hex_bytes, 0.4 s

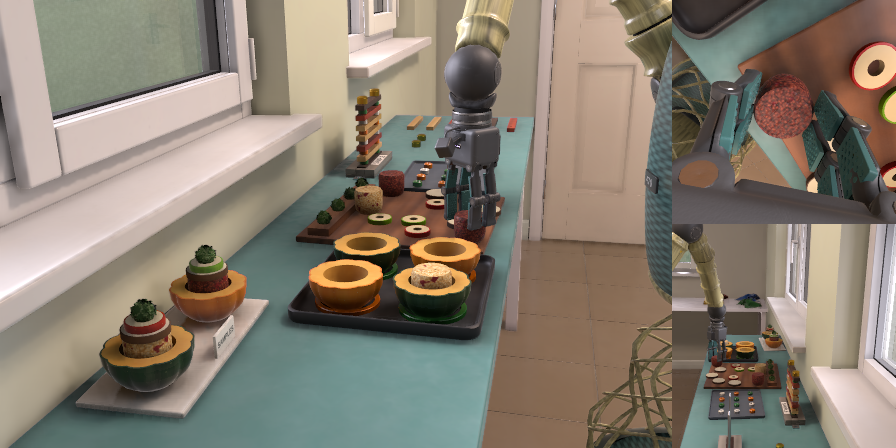R 211 370 1133, 0 100 0, -47 0 88, 51. Camera 431, -1 32 95, 100 4 0

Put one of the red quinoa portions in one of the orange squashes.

9517965CC8008008008E1
